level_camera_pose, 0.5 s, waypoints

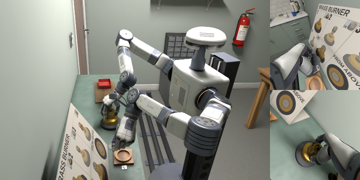R -101 705 971, 0 100 0, -91 0 -43, 43, tips 15 17 124, 24 75 125, 6 76 125, -10 40 63, -22 40 57. L -61 634 652, -44 90 -2, -4 0 100, 3, tips 18 -33 106, 18 -58 108, 6 -45 63, -10 -43 56, -22 -42 51. Base. Camera 772, 2 49 87, 100 -5 0
R475676493500600500409500457043t500500500i500500500m500500500r500500500l500500500 L485658413456590498496500600003t500500500i500500500m500500500r500500500l500500500 B500500500

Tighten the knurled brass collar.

R474676493500600500419500559028t504545483i497475492m499474490r500500496l501500496 L485658413456590498496500600000t500497499i501505497l501501501
